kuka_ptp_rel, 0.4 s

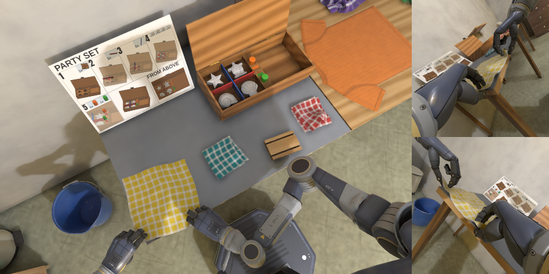R joints -15 45 -93 95 -22 -84 86, 340 212 11, 44 24 -86, 76 42 50, 14, tips 15 33 124, 24 62 126, 6 62 125, -10 40 66, -22 39 60. L joints 97 44 -65 70 109 -98 -92, 371 401 12, 28 -47 -84, -42 73 -55, 8, tips 15 -36 124, 24 -60 125, 6 -59 125, -10 -41 66, -21 -39 60. Torso joints 483. Base. Camera 303 173 946, 29 -14 -95, -47 -88 -1

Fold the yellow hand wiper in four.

R: PTP_REL {A1 -0.32, A2 0.45, A3 1.85, A4 0.75, A5 3.23, A6 -0.58, A7 -2.10}
R: GRIP(2.0)
R: SET_thumb({thumb_x 0.2, thumb_y 4.5, thumb_z 0.8})
R: SET_index({index_x 0.1, index_y -6.4, index_z -0.1})
R: SET_middle({middle_x 0.0, middle_y -6.4, middle_z 0.0})
L: PTP_REL {A1 0.25, A2 0.71, A3 -0.63, A4 2.80, A5 -2.22, A6 1.11, A7 2.36}
L: GRIP(1.0)
L: SET_thumb({thumb_x -0.5, thumb_y 0.8, thumb_z 0.5})
L: SET_index({index_x 0.1, index_y 3.2, index_z 0.7})
L: SET_middle({middle_x 0.1, middle_y 3.6, middle_z 1.1})
L: SET_ring({ring_x 0.1, ring_y 0.3, ring_z 1.0})
L: SET_little({little_x -0.5, little_y -0.1, little_z 0.1})
